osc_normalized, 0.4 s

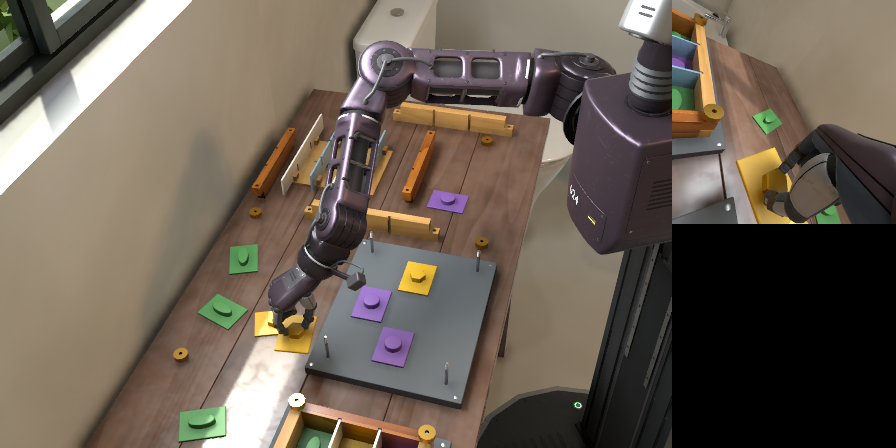R 584 -26 111, 1 0 -100, 99 16 1, 11, tips 13 23 104, 12 55 105, 5 38 53, -8 35 47, -18 35 43. Base. Camera 615 807 1076, -10 -74 -67, -98 20 -7

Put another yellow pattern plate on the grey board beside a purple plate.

[-0.590, 0.107, 0.002, 0.005, 0.006, -0.117, 1.00, 0.000, 0.000, 0.000, 0.000, 0.000, 0.000, 0.000, 0.000, 0.000, 0.000, 0.000, 0.000, 0.000, 0.000, 0.000, 0.000, 0.000, 0.000]
